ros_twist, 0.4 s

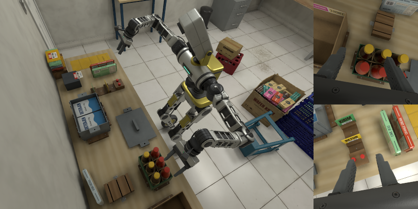R 457 -352 295, 53 -3 -85, -7 -100 -1, 37. L 474 498 286, 61 8 -79, 12 -99 0, 70. Base. Camera 694 647 1067, -31 -50 -81, -91 41 9

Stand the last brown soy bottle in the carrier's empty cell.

right_twist: {linear: {x: 0.000, y: 0.000, z: 0.000}, angular: {x: 0.00, y: 0.00, z: 0.00}}
right_gripper: {position: 0.037}
left_twist: {linear: {x: -0.030, y: 0.060, z: 0.024}, angular: {x: 0.00, y: 0.00, z: 0.00}}
left_gripper: {position: 0.070}
cmd_vel: {linear: {x: 0.000, y: 0.000}, angular: {z: 0.000}}
